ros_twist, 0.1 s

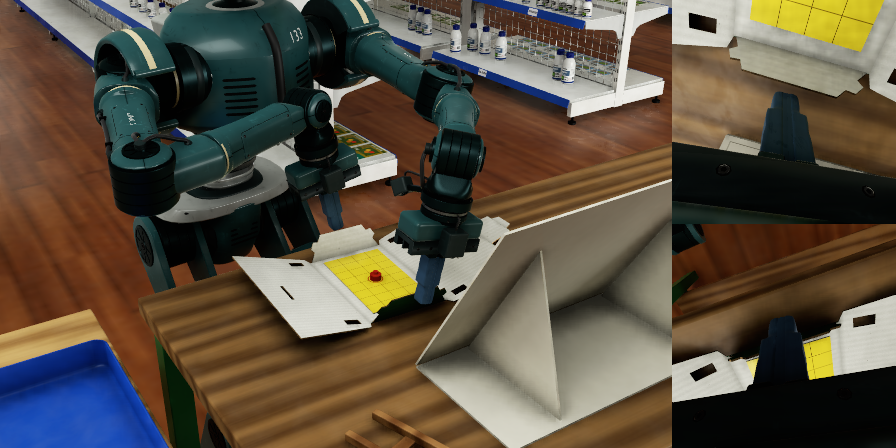R 306 -6 48, 5 20 -98, 19 96 20, 0. L 570 -55 49, -5 -21 -98, 20 96 -21, 0. Base. Camera 1284 -762 665, -71 55 -45, 62 78 -2

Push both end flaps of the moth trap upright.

right_twist: {linear: {x: 0.000, y: 0.000, z: 0.000}, angular: {x: 0.00, y: 0.00, z: 0.00}}
right_gripper: {position: 0.000}
left_twist: {linear: {x: 0.000, y: 0.000, z: 0.000}, angular: {x: 0.00, y: 0.00, z: 0.00}}
left_gripper: {position: 0.000}
cmd_vel: {linear: {x: 0.000, y: 0.000}, angular: {z: 0.00}}
